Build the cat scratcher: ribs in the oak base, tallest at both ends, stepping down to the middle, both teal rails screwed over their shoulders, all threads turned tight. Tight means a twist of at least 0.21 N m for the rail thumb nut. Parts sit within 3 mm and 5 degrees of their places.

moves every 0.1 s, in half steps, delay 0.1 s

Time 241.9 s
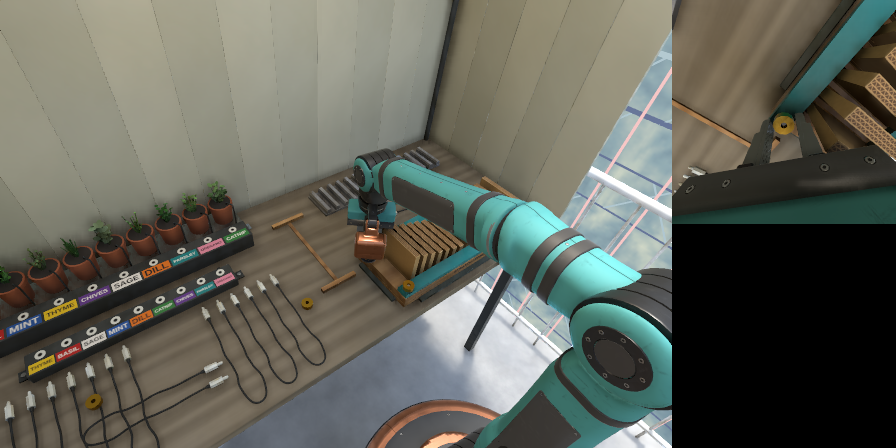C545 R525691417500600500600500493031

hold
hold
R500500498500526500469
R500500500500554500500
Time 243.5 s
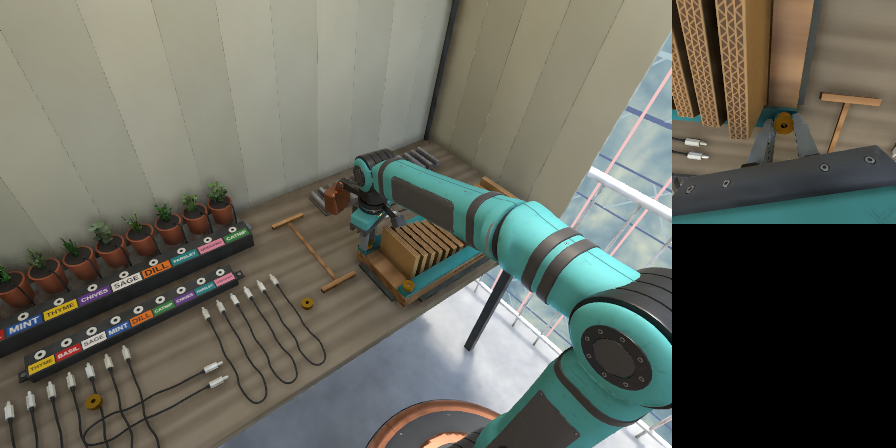C545 R525691417500600500441500419025

R500500500501602499500
R500500500501572498500
R500500500500550500500
R500500500502544501500
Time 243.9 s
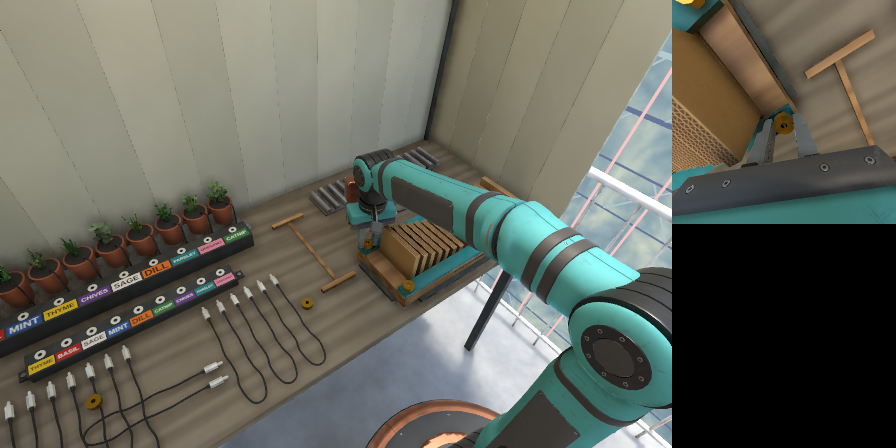C545 R525691417500600500403500477025

R500500500502542500500
R500500500502546500500
R500500500500570500500
R500500500500602500500
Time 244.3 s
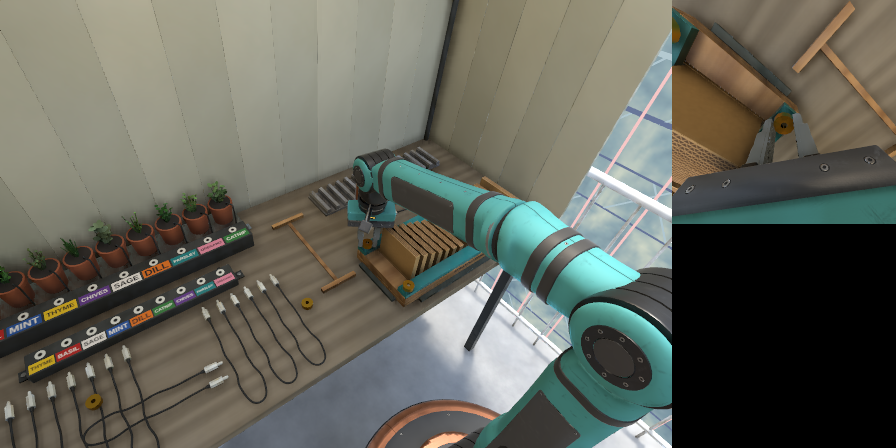C545 R525691417500600500400500505025

R500500500502624500500
R500500500502630499500
R502500499502632499500
R502500499500632500500
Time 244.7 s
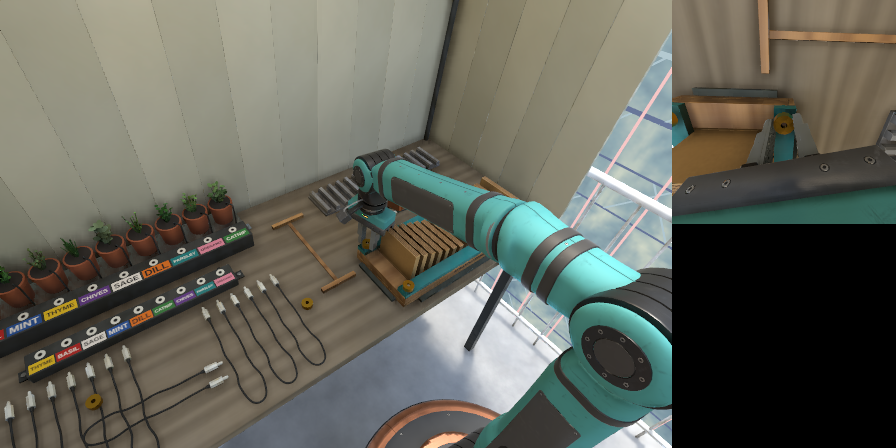C545 R525691417500600500431500572025

R501500498500632500500
R501500498500632500500
R500500498500632500500
R500500498500632500500
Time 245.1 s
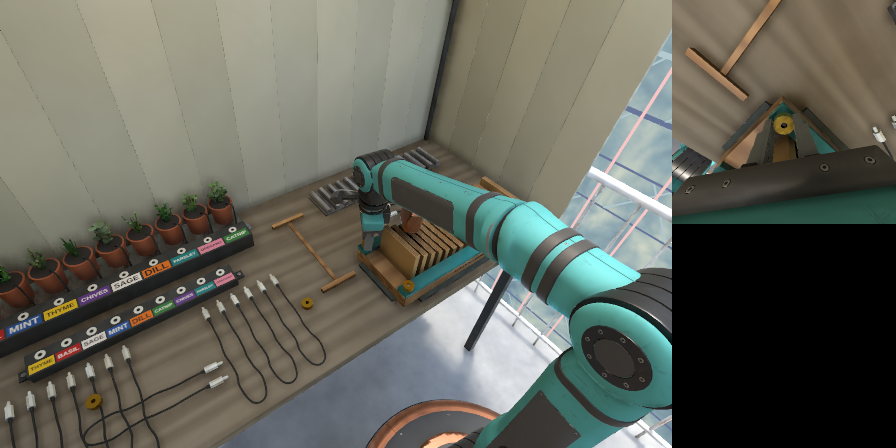C545 R525691417500600500507500600025

R500500500500618500500
R502500499500598500500
R502500499500562500500
R502500499500530500500
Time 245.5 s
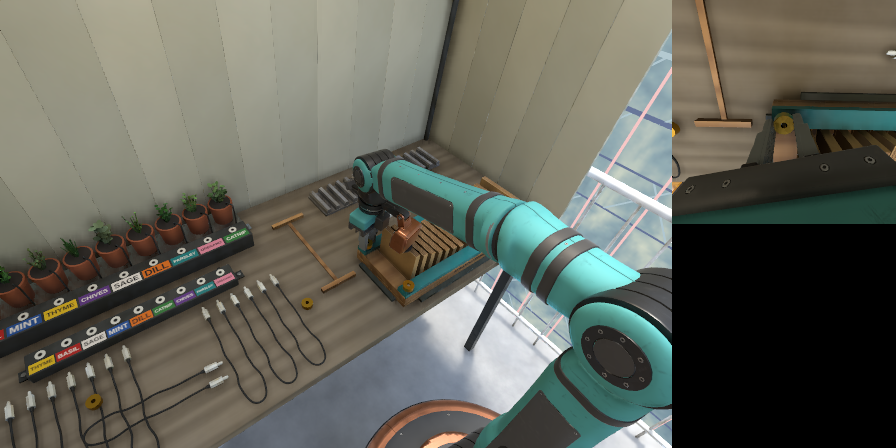C545 R525691417500600500570500572025

hold
hold
hold
R501500499500474500510
R501500499500444500506
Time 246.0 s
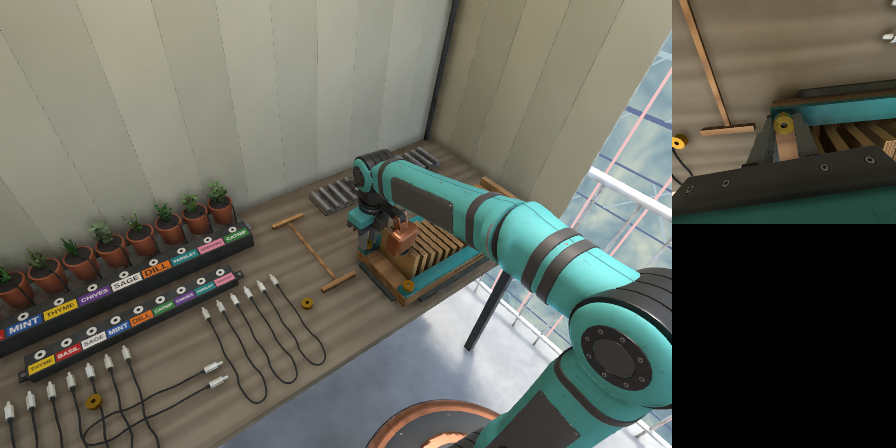C545 R525691417500600500575500567025

R501500499500410500500
R500500497500386500500
R499500498500372500500
R499500498500368500500
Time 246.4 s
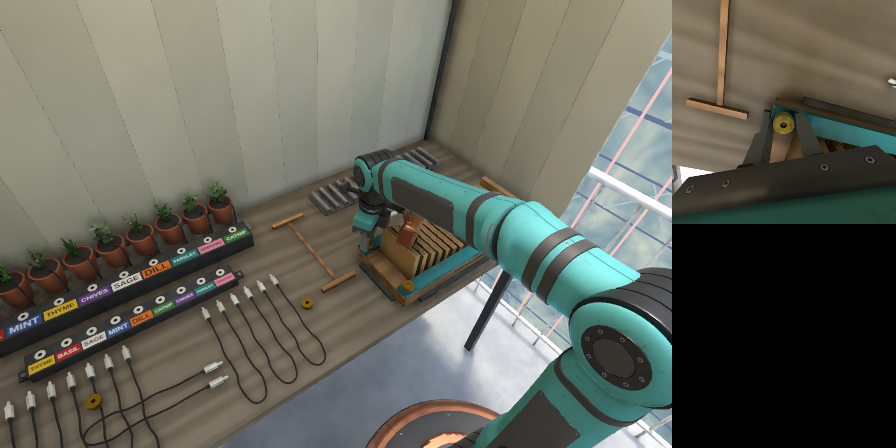C545 R525691417500600500536500593031

R500502500500368500500
R502502498502368500500
R502500499502368501500
R501500498502368501500
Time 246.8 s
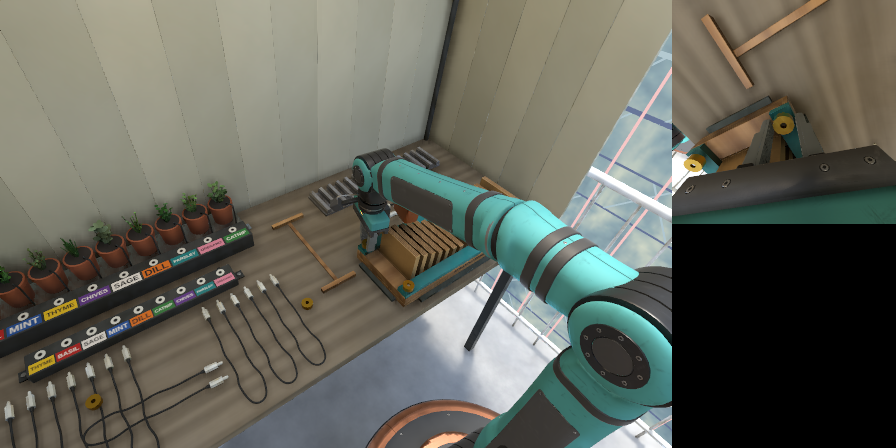C545 R525691418500600500455500589031

R501500498500368500500
R500500497500368500500
R501500497500368500500
R499500498500366500500
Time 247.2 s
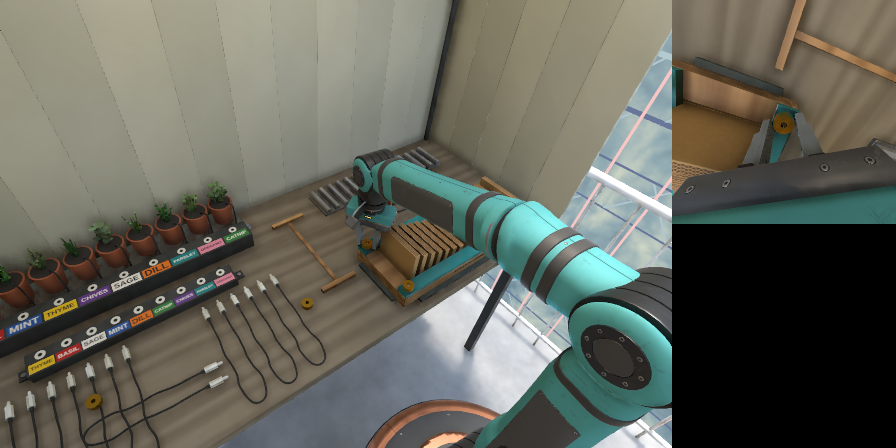C545 R525691417500600500404500527031

R500500500500366500500
R502500498500368500500
R503500499500368500500
R501500498500368500500
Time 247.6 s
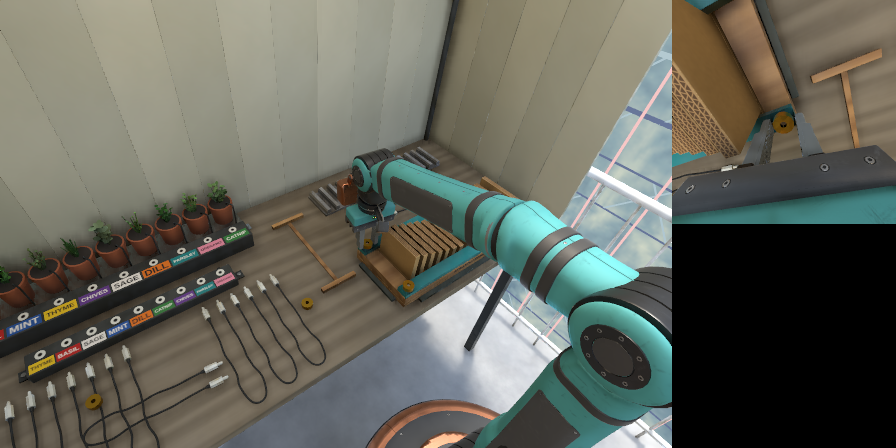C545 R525691418501600500415500447031

R500500500500368500500
R502500499498368501500
R501500497498368501500
R502500498500368500500
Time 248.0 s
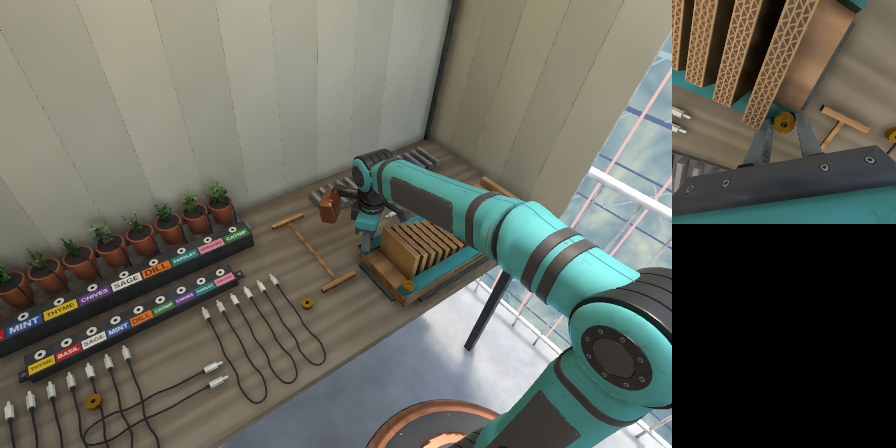C545 R525691418501600500482500402031

R500500498500368500500
R500502498500368500500
R500502500500368500500
R501502498500370500500
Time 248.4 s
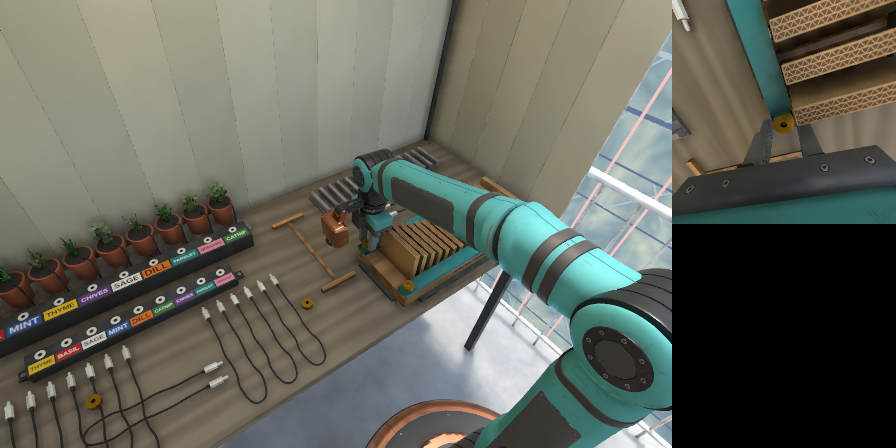C545 R525691417500600500561500421031

R502500499500384500500
R502500499499404498500
R500500500500440500500
hold
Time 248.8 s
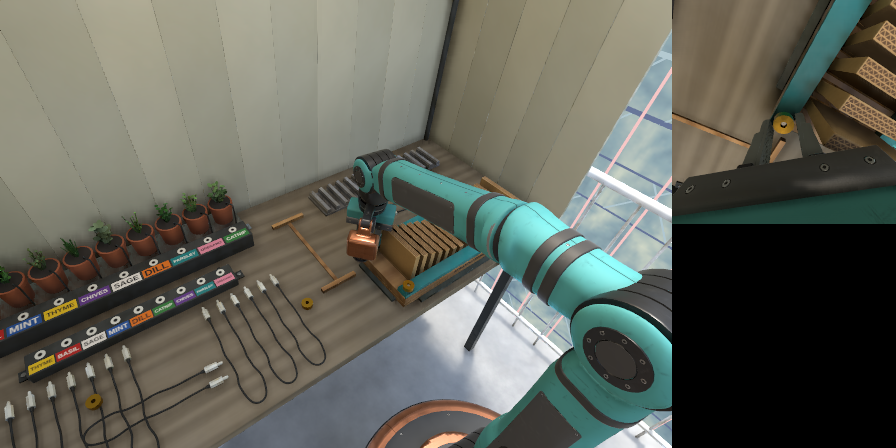C545 R525691417500600500598500482031

R500500498500494500500
hold
hold
R502500498500526500469
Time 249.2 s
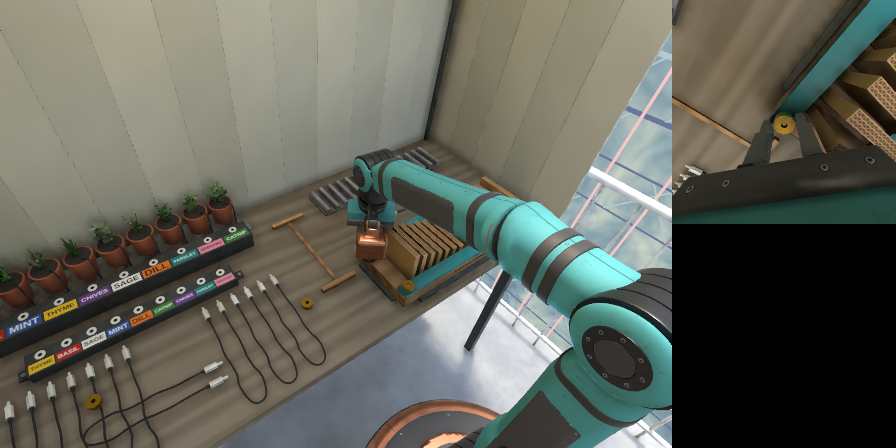C545 R525691418500600500600500495031

R500500498500552500500
R500500498500584500500
R500500498500606500500
R499500498500620500500
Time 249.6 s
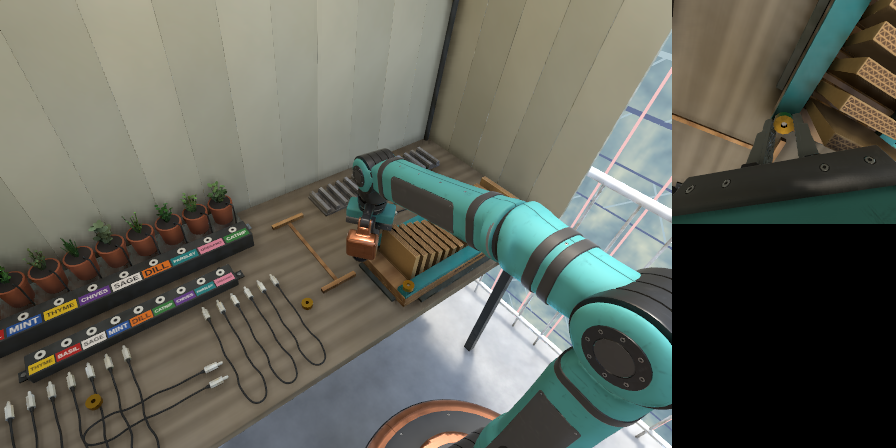C545 R525691418500600500595500469025

R499500498500622500500
R500500500501622502500
R501500498502622501500
R501500498502624501500
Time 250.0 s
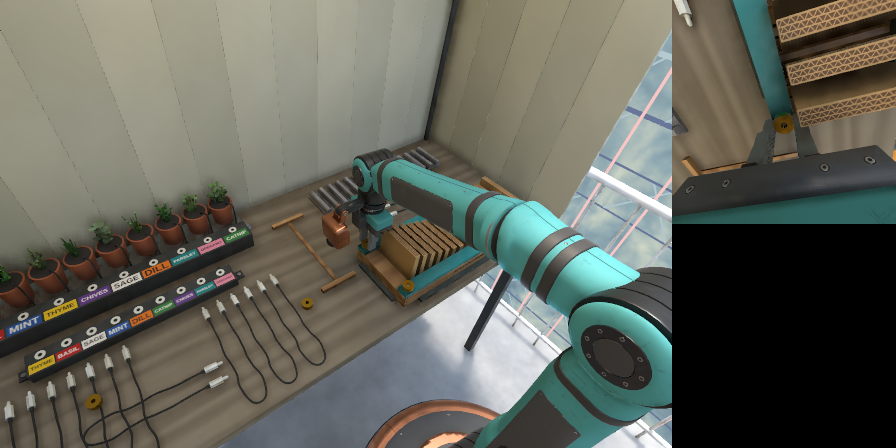C545 R525691418501600500548500412025

R501500498502622501500
R500500498502622502500
R500500500502622502500
R500500500502624499500
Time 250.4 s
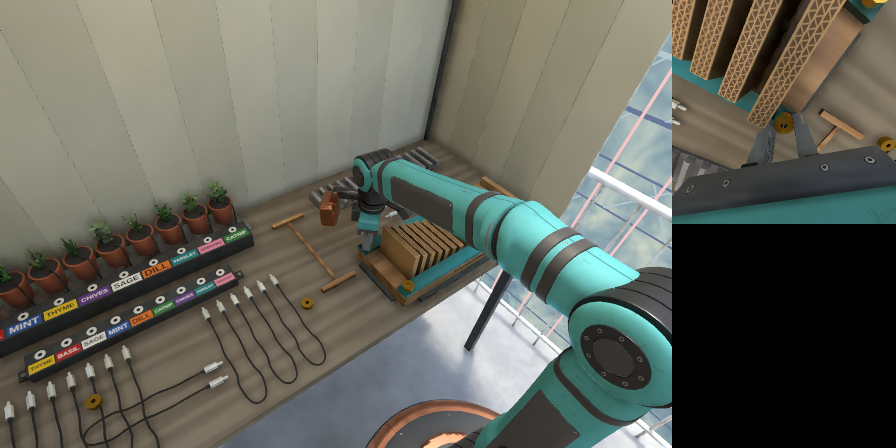C545 R525691417500600500473500404025

R500500500500624500500
R500500500500624500500
R500500500502622501500
R500500500502622501500
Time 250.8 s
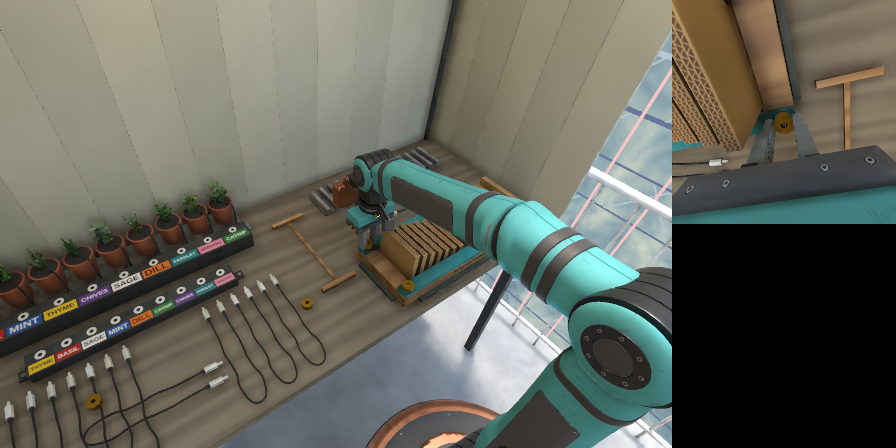C545 R525691417500600499418500442025

R500500500502622501500
R500500500502622500500
R500500500502620500500
R500500500500608500500
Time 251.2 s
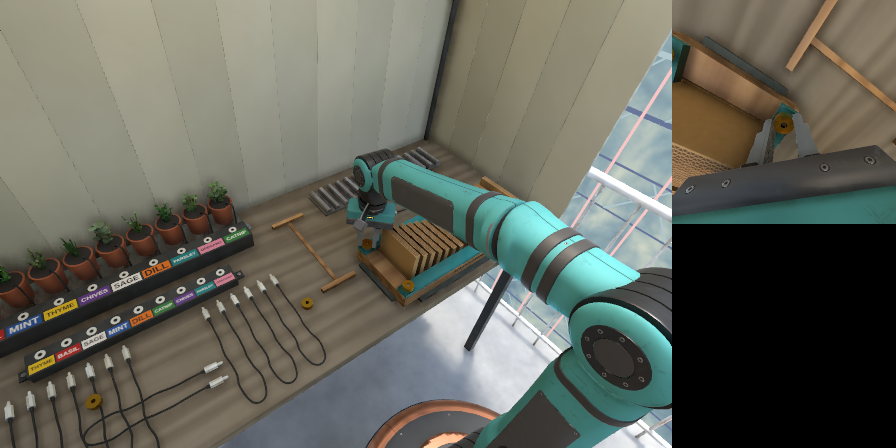C545 R525691417500600500403500525025

R500500500500592500500
R502500499500570500500
R501500499500556500500
R501500498500546500500
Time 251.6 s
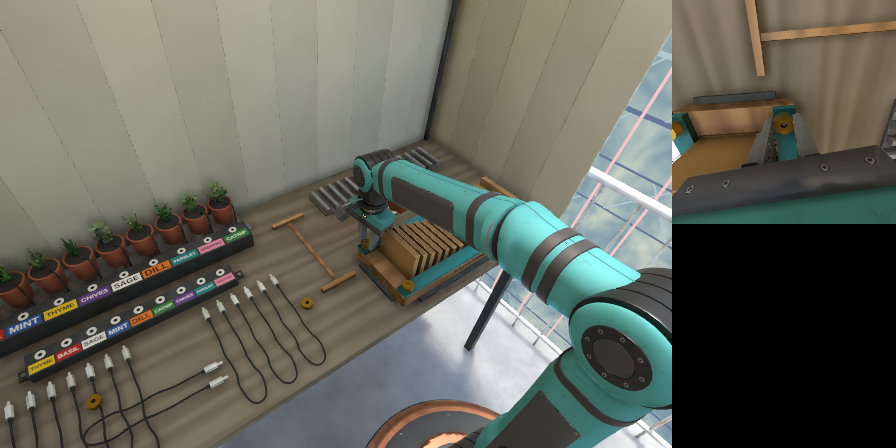C545 R525691417500600500431500572025

R501500498500544500500
R501500498500544500500
R501500498500544500500
R501500498500544500500
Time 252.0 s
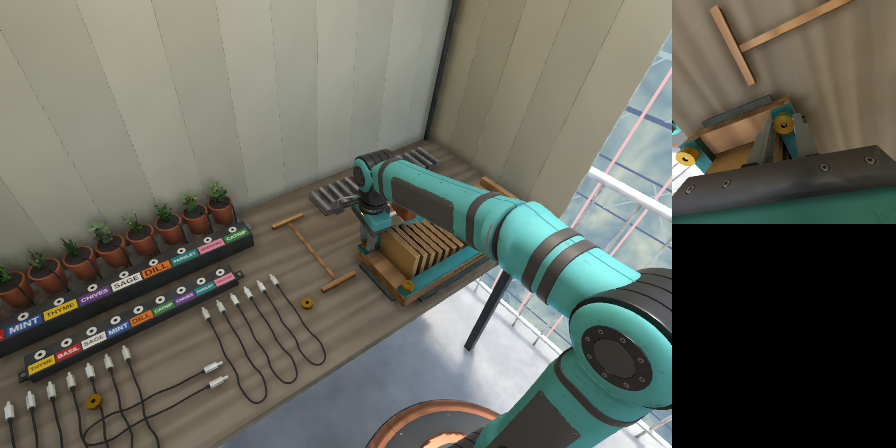C545 R525691417500600500459500591025

R501500498500542500500
R501500498500528500500
R500500498500514500500
hold
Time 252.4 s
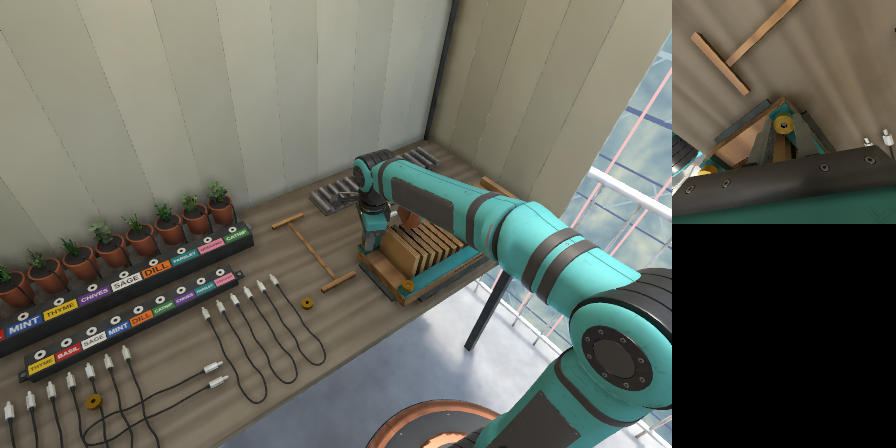C545 R525691417500600500483500599025

hold
hold
R500500498500510500500
R500500498500518500500
R500500498500526500500
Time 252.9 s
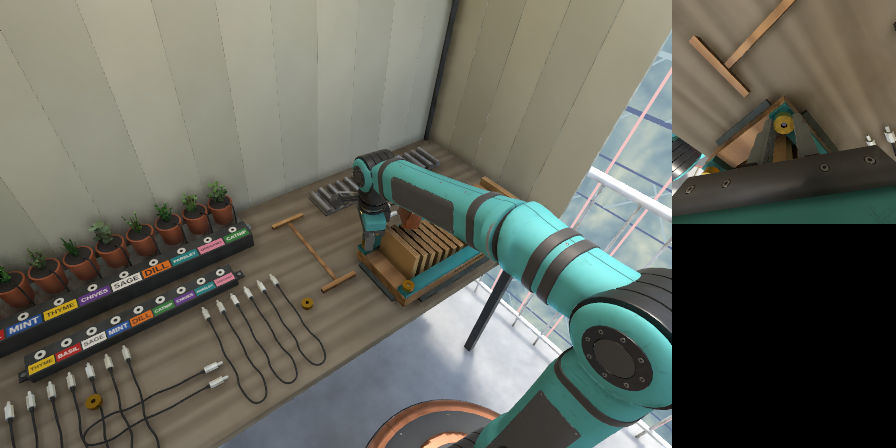C545 R525691417500600500486500599025

R502500498500528500500
R502500498500522500500
hold
hold
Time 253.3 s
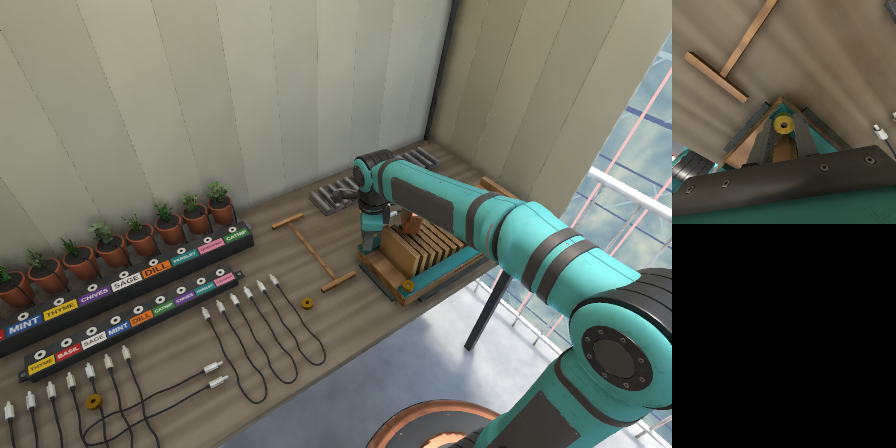C545 R525691417500600500501500600025

hold
R500500498500502500517
hold
hold
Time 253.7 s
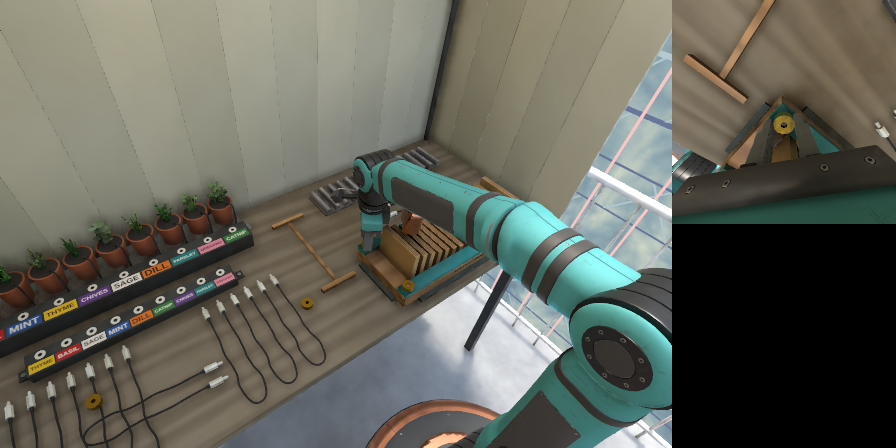C545 R525691417500600500502500600038

hold
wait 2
R502492500
R502480500
R494464490500496500500
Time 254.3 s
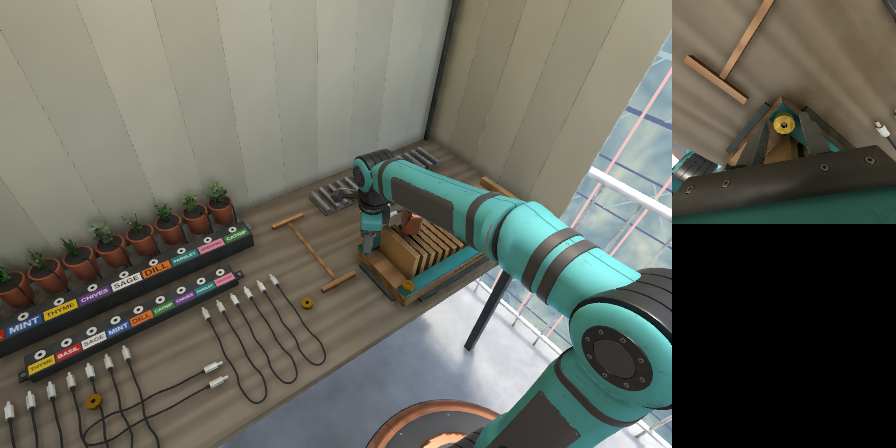C545 R525691418500600500503500600042

R479454477500490500500
R459456455500480500500
R438474432500470500500
R424496416500462500500
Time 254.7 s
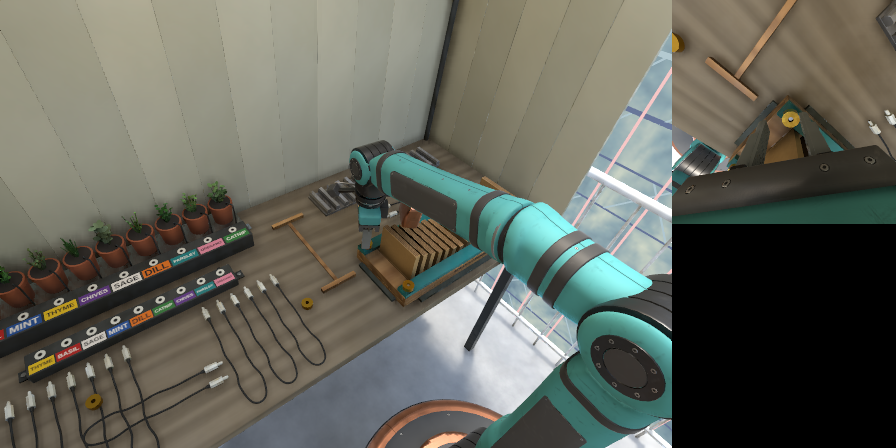C545 R522684414500600500497500600042

R417512409500458500500
R416524407500458500500
R415532409500458502500
R417538410499460502500
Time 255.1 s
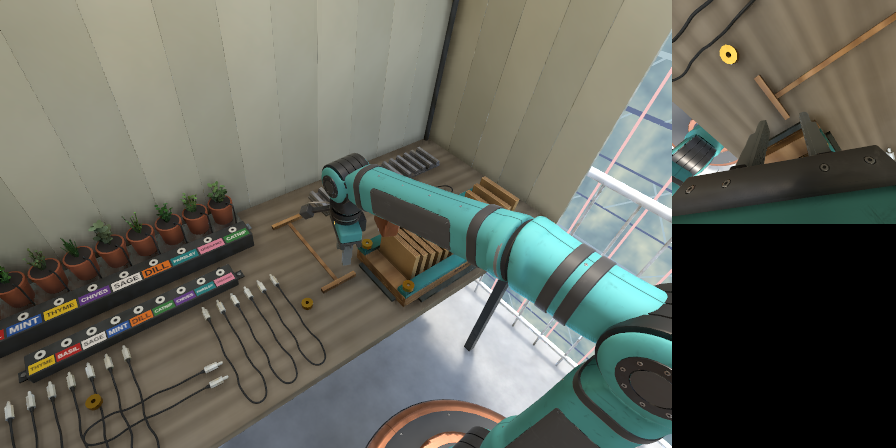C545 R507684399501600501473500596042

R422542415499462502500
R434546426498466499500
R449548441497474501500
R465544460499482502500
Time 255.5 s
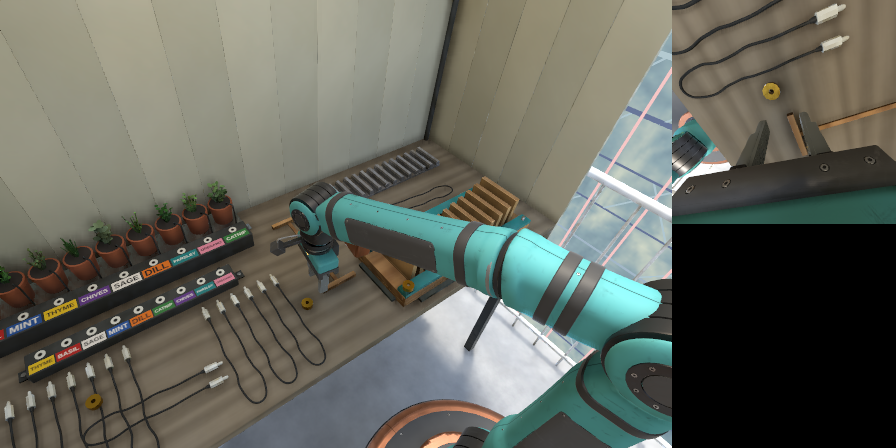C545 R493691384500600501451500587042

R480536478499490502500
R492524490
hold
hold
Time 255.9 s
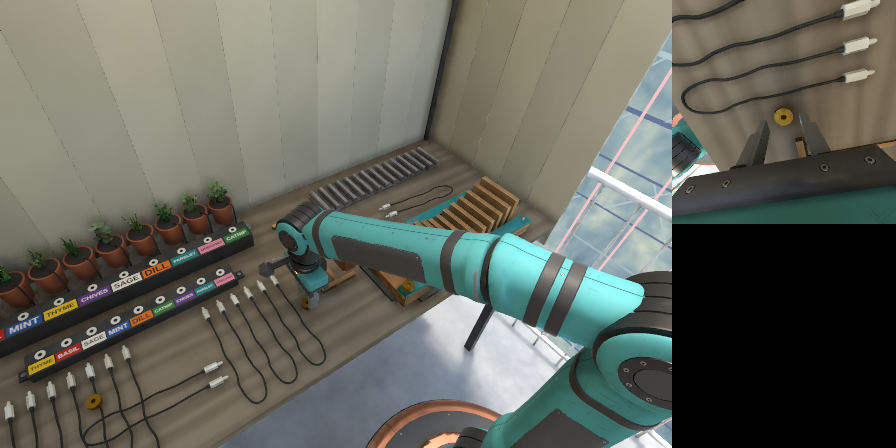C545 R489698379500600500444500583042

hold
R501512498
R501522498
R501532498
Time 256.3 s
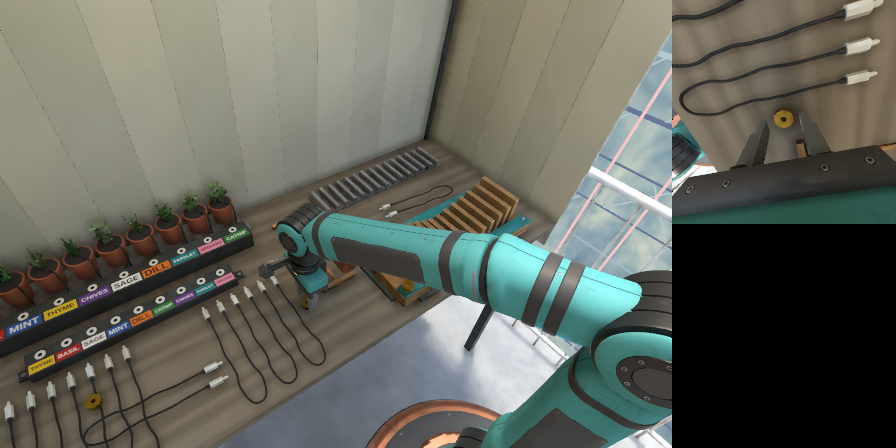C545 R488699379500600500444500583042

R504530498
R504522498
hold
hold
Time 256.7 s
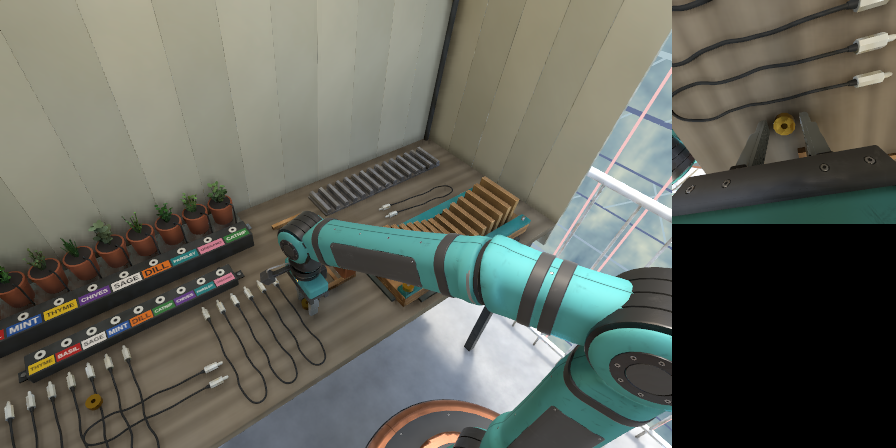C545 R489704379500600500444500583042

hold
R500500500500500500460
R500500500500500500460
R501500498500500500463
hold
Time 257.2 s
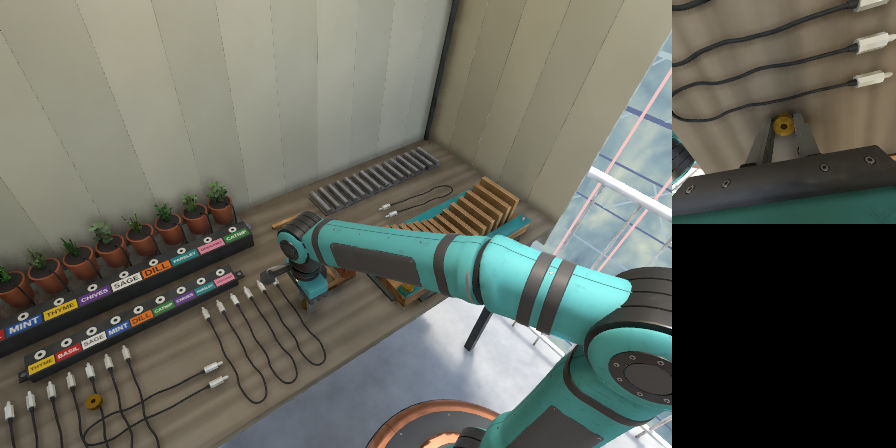C545 R488704379500600500444500583027

R501498498
R501486498
R501468498
R501436498
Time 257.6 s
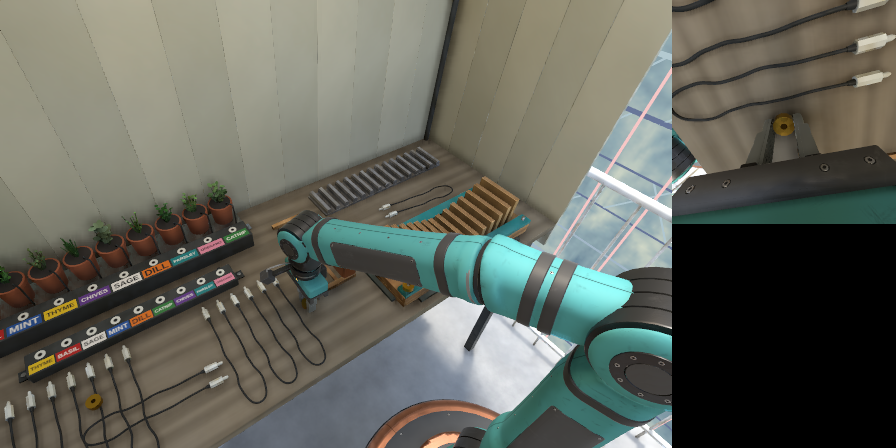C545 R489703379500600500444500583026

R500410500
R506394502502498501500
R516396508500492500500
R538412529500482500500
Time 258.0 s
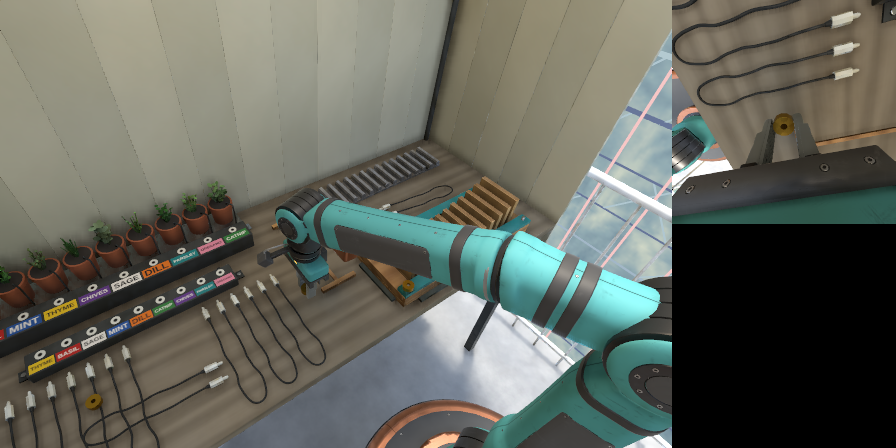C545 R489687379500600500443500582026

R561430548500470500500
R579450562500460500500
R587468568500456500500
R588482570501456499500
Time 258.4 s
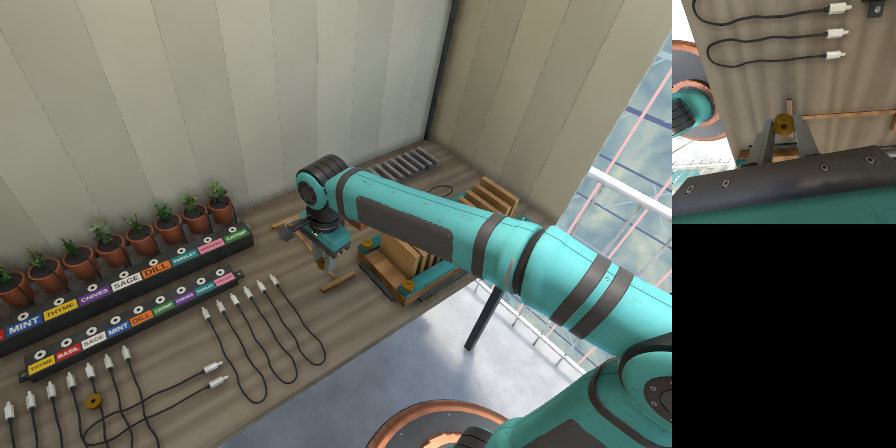C545 R500674388500600500428500570026

R589488571501456499500
R589492570502456499500
R589492570502454499500
R590494570502454499500
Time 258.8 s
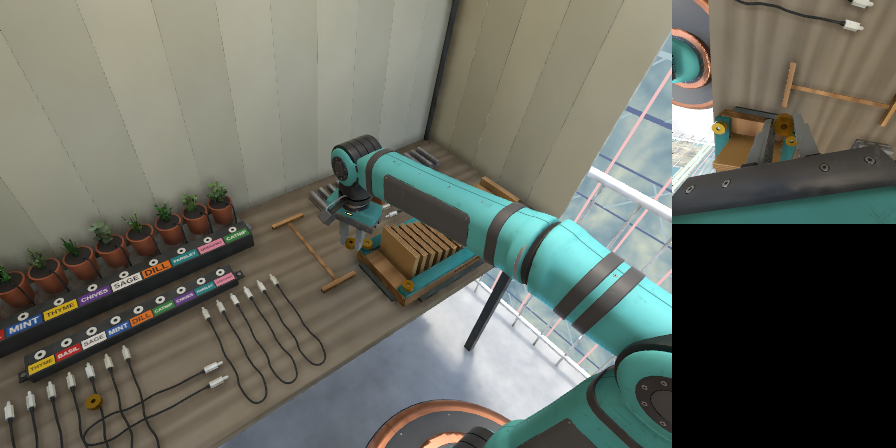C545 R515672400500600499412500547026

R588494570502454499500
R589494570502456499500
R588492570502456499500
R590492571502456500500
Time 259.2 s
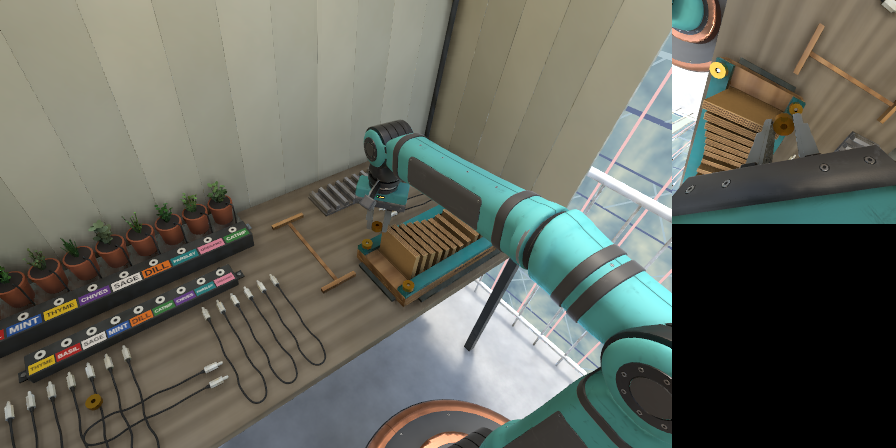C545 R531670413499600500402499521026

R590494571502454498500
R590494571502454498500
R588494571500454498500
R587494570500456500500
